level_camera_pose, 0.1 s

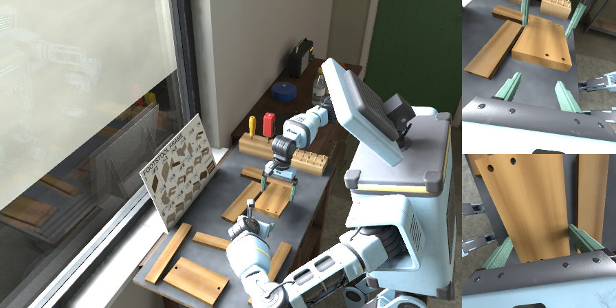R 144 1141 1175, -10 98 -19, -89 0 45, 109. L 73 1147 1026, 35 62 71, 90 0 -44, 70. Base. Camera 2078, -2 62 78, 100 4 0
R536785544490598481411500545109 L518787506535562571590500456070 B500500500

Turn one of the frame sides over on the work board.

R537792544498600496410500544070 L518787506535562570590500456070
